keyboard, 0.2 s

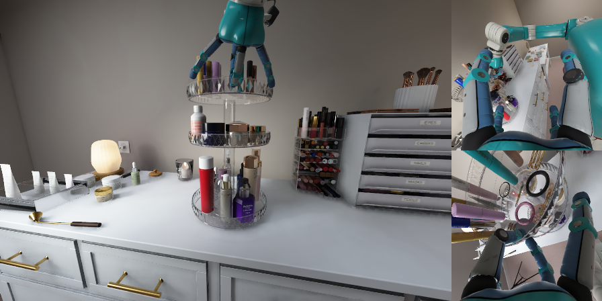R 16 -87 353, -13 75 64, 3 65 -76, 4, tips 0 -12 123, 86 0 116, 0 6 120, -86 0 116. L -201 -180 97, 97 18 15, 22 -41 -89, 126, tips 0 73 123, 73 0 123, 0 -73 123, -73 0 123. Camera 295, 0 19 98, 100 0 0

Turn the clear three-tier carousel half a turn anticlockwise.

R> d21 w3 q8 l2 x4 index -3 0 2 ring 3 0 1
